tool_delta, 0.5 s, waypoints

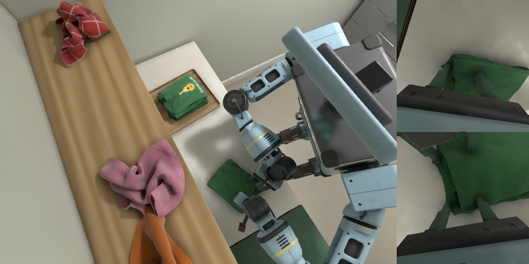R 270 1018 127, -24 96 -15, -77 -9 63, 61. L 197 1018 42, -4 99 13, -78 -11 62, 61. Base. Camera 1044, 0 94 35, 100 0 0

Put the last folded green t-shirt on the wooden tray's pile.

R500500509502499501500 L500500509502500500500 B500500500
